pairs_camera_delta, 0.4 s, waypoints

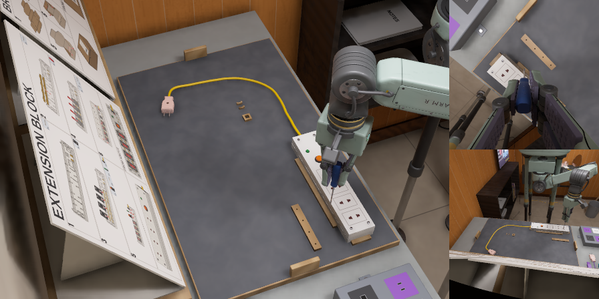R 207 46 1185, 2 66 75, -90 -32 30, 14. Base. Camera 1124, -2 -65 -76

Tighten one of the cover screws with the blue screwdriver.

position x=+24 y=+9 z=-17 rotation rx=-1.8 ry=-32.9 rz=-39.2 grip=-9 | base forward=+0 left=+0 turn_left=+0.0
